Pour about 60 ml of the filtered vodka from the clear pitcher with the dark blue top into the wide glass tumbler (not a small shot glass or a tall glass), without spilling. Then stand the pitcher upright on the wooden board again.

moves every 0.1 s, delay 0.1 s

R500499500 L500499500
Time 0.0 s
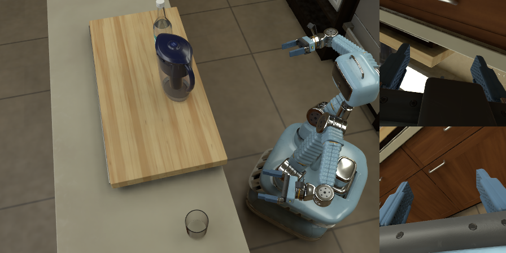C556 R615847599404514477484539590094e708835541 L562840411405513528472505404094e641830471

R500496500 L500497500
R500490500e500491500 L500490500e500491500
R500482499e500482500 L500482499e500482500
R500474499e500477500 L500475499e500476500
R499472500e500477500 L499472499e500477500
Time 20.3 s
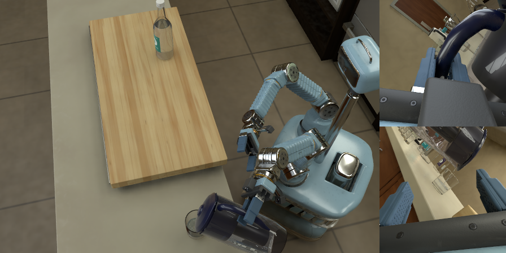C556 R546814421476478406460414531094e604830544 L532759341454497411455587520024e610806436

L505499500501499502500
L504498501
hold
L503497501500500501500
hold
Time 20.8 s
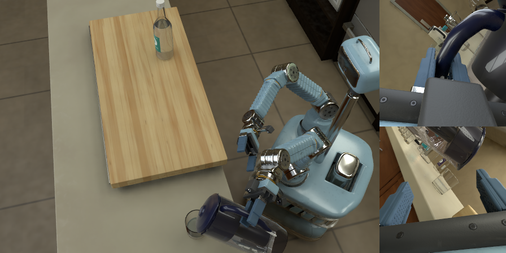C556 R546814421476478406460414531094e604830544 L534760341455497411452585521024e611806437

hold
hold
hold
hold
hold
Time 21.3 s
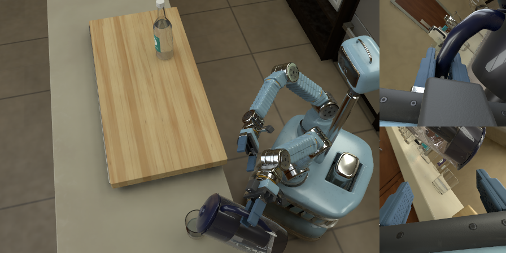C556 R546814421476478406460414531094e604830544 L534760341455497411451585521024e611806437

hold
hold
hold
hold
hold
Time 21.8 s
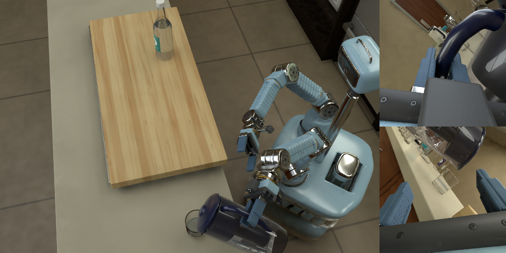C556 R546814421476478406460414531094e604830544 L534760341455497411451585521024e611806437

hold
hold
hold
hold
hold
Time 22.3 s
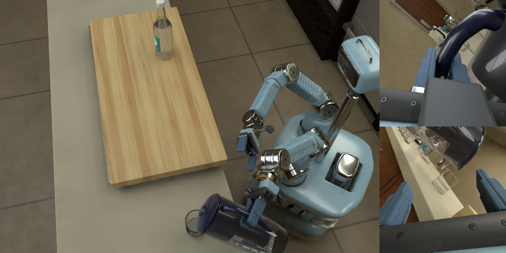C556 R546814421476478406460414531094e604830544 L534760341455497411451585521024e611806437

hold
hold
hold
hold
hold
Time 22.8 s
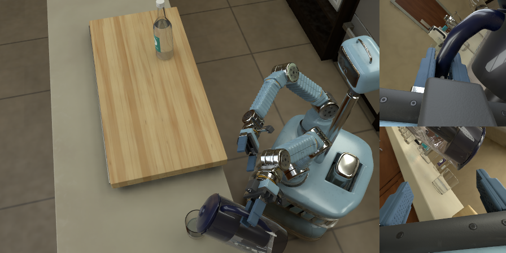C556 R546814421476478406460414531094e604830544 L534760341455497411451585521024e611806437

hold
hold
hold
hold
hold
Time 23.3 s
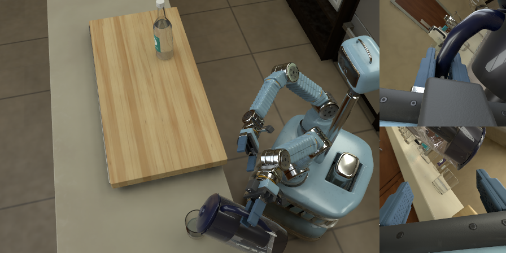C556 R546814421476478406460414531094e604830544 L534760341455497411451585521024e611806437

hold
hold
hold
hold
hold
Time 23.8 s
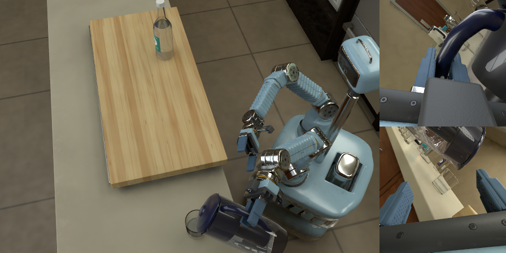C556 R546814421476478406460414531094e604830544 L534760341455497411451585521024e611806437

hold
hold
hold
hold
hold
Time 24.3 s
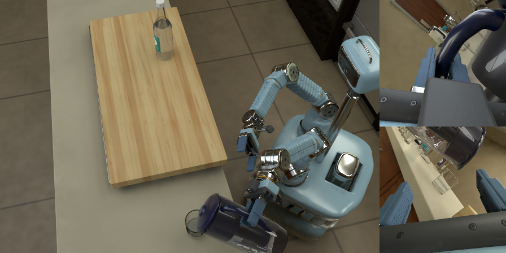C556 R546814421476478406460414531094e604830544 L534760341455497411451585521024e611806437

hold
hold
hold
hold
hold
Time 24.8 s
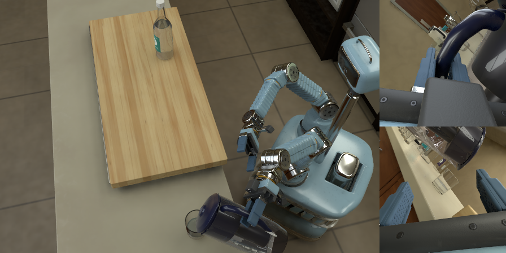C556 R546814421476478406460414531094e604830544 L534760341455497411451585521024e611806437

hold
hold
hold
hold
hold
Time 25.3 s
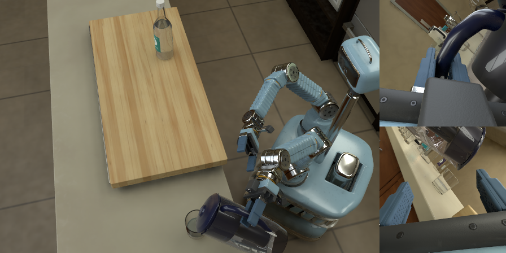C556 R546814421476478406460414531094e604830544 L534760341455497411451585521024e611806437

hold
hold
hold
hold
hold
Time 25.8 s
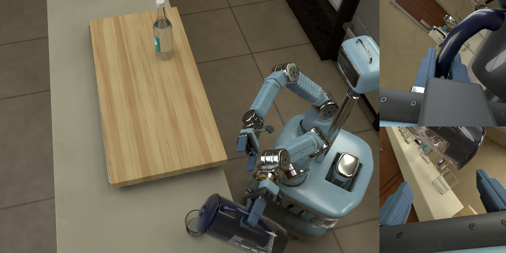C556 R546814421476478406460414531094e604830544 L534760341455497411451585521024e611806437

hold
R502498502 L502496500500500501500
R504498506499500499500 L502495500501500502500
R507499515498502497500 L502493501502500505500
R512499526496503495500 L501491503502500509500
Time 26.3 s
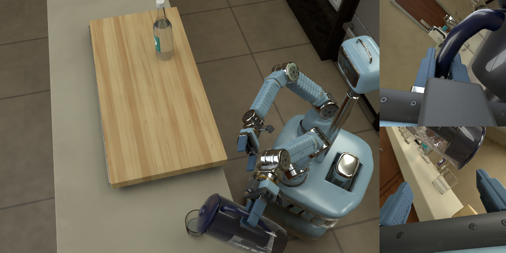C556 R546814422476478406460414531094e604830545 L534760341455497411451584522024e611806437

R516499537495505493500 L500489507503500512500
R518499543494506491500 L500488511505501515500
R519500546493506490500 L499487517506501517500
R519500547493506490500 L496488522506502517500
R519500547493506490500 L493490528506503517500
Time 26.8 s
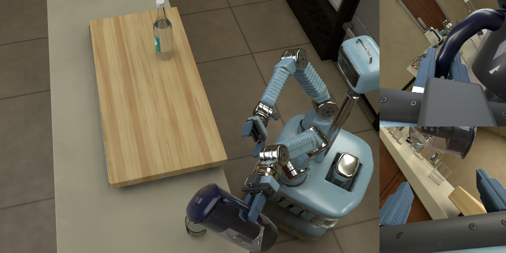C556 R553815441464473410452423542094e617820560 L534755345455493411433569528024e611806438

R520500546493506490500 L493491533506504517500
R520500547493506490500e546486521 L492492538507504516500
R519500547493506490500 L491493542507505516500
R519500547493506490500 L488494545506505515500
R520500546493505490500 L488495545506506514500
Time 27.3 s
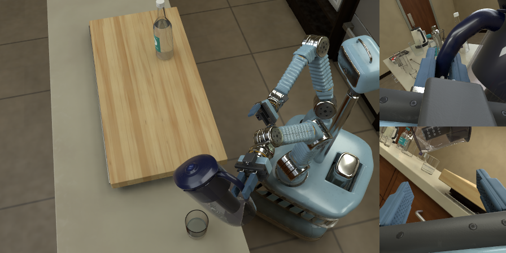C556 R562816465450470419445439557094e641812572 L528753362452490413419544539024e614804446

R519500547493506490500 L486497547507506514500
R519501546493506490500 L486497548506506514500
R520501546493506490500 L484498550506506513500
R520501546493506490500 L483499550507507512500
R520501546493506490500 L483500550507507511500
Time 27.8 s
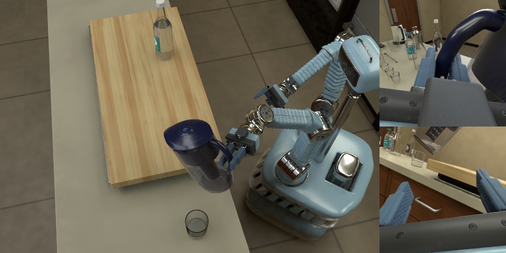C556 R571817489436471428442457569094e677806564 L520753387446487417416522551024e617803454

R519500547493506490500 L482501551506507510500
R520500548493506491500 L481501552506507510500
R520500548493506491500 L481502551506507509500
R520501547493506490500 L481502551506508509500
R520501547493506490500 L482503552506508508500
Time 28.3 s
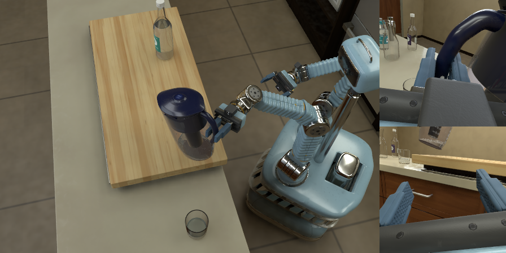C556 R581819513424476439444476579094e702811546 L510755413439486422421503561024e615803460

R520501546493506490500 L482503553506508508500
R518501543493505490500e519513485 L483503553505508507500
R515501535494505492500e513509488 L485503552505507506500
R512501527496504494500e508506492 L486503553504507505500
R508500516 L487503555504508505500
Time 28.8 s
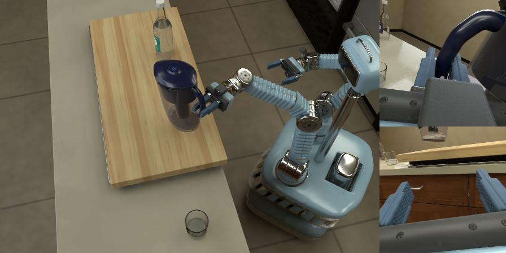C556 R589820535415482450450494586094e714818539 L500758441430485430430491571024e610804466

R504499508499501498500 L488504555504508505500
L490506553503508504500
R501498500500500500500 L490509551503507503500
L492515544503506503500
L494519533503505503500
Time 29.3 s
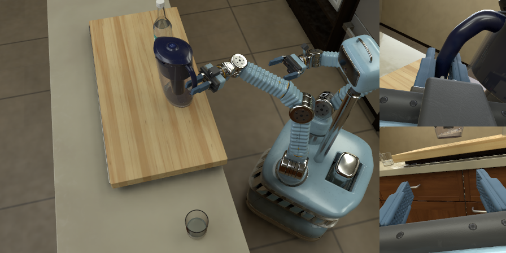C556 R591820540414485452452498587094e715819538 L493763469422484439441485579024e606806478

L498515518
L501508506
L502504498
R501499500 L501505496
L501505497
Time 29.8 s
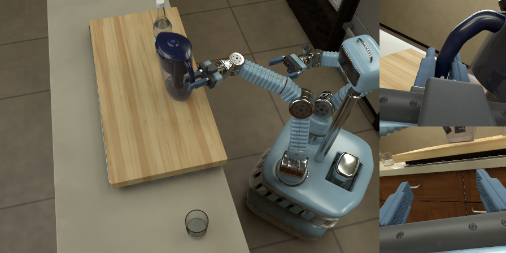C556 R591820540414484452451498587094e715819538 L491770479420483442445483581024e608807484

L501505498
hold
L501502499
L500501499
hold
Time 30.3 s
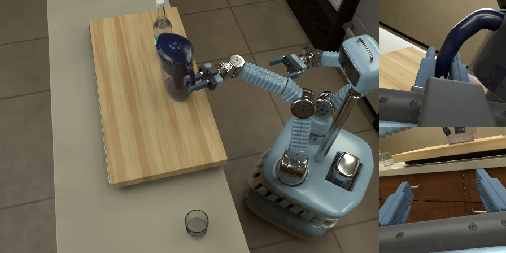C556 R591820540414484452451498587094e715819538 L492772478420483442445481581024e609807484

hold
hold
hold
R499499498
hold
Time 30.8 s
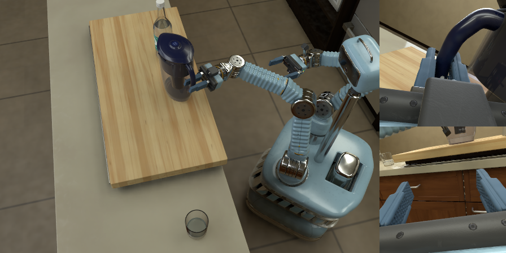C556 R591820540414484452451498587094e715819538 L492772478420483442445481581024e609807483

hold
hold
L500501500499500499516
hold
hold
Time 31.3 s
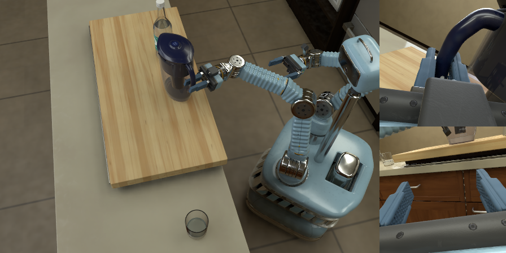C556 R591821540414484452451498587094e715819538 L492772478420483442445481581024e609807483

hold
L501499500
L502499500
L507499504
L515499510
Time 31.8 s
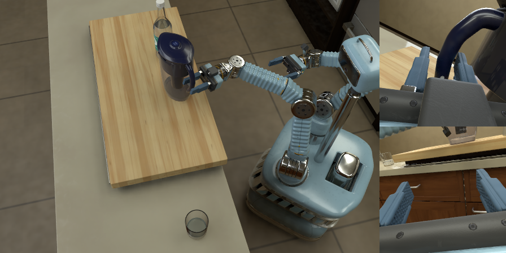C556 R591821540414484452451498587094e715819538 L492773478420483442445482581039e610807483

L523499515
L529500518
L532500521
L533500522
L531500520500500500540e518503502
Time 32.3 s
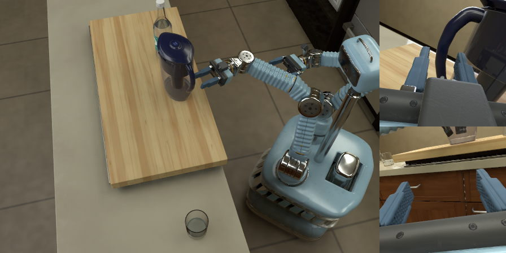C556 R591821540414484452451498587094e715819538 L504774486420483443445482582040e618808485

L526500517500500500540
L518499512500500500540
L510499506500499500538
L504499502
hold
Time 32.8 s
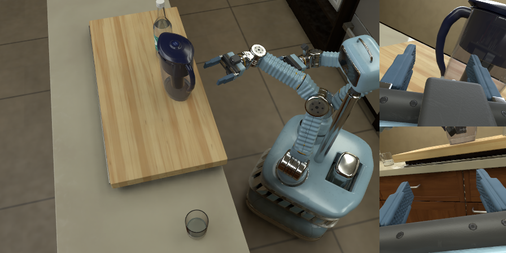C556 R591821540414484452451498587094e715819538 L515774494420483443445482582085e625809487

hold
hold
hold
hold
hold
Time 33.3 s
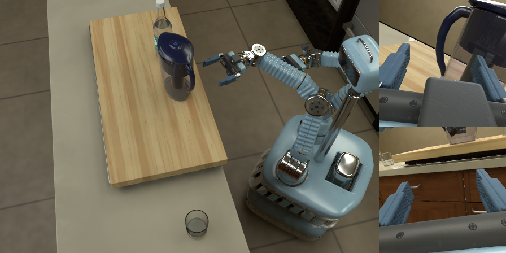C556 R591821540414484452451498587094e715819538 L515774495420483442445482581094e625810487

hold
L500499497
L499499496
hold
hold
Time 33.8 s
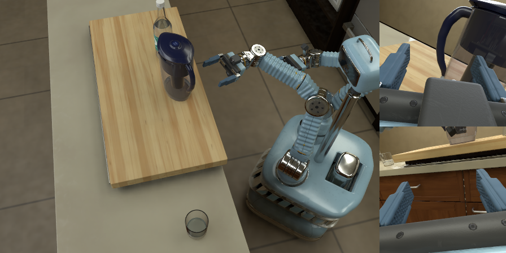C556 R591821540414484452451498587094e715819538 L515774494420483442445482581094e625809487

hold
hold
hold
hold
hold
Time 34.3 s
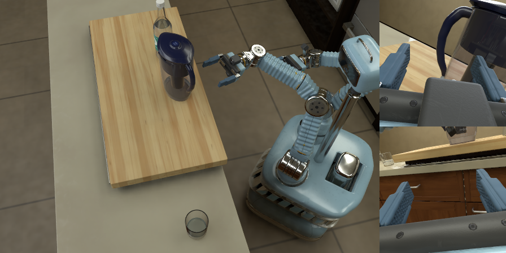C556 R591821540414484452451498587094e715819538 L515774494420483442445482581094e625809487

hold
hold
hold
hold
hold
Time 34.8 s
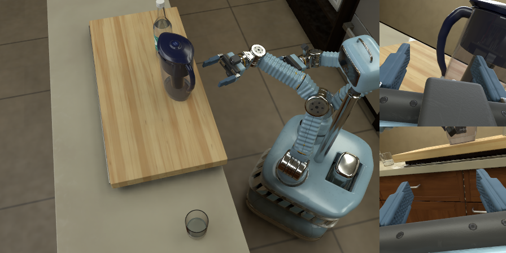C556 R591821540414484452451498587094e715819538 L515774494420483442445482581094e625809487

hold
hold
hold
hold
hold
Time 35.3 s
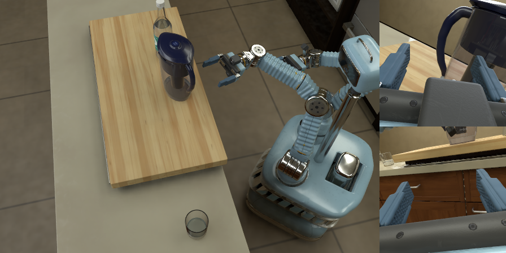C556 R591821540414484452451498587094e715819538 L515774494420483442445482581094e625809487

done
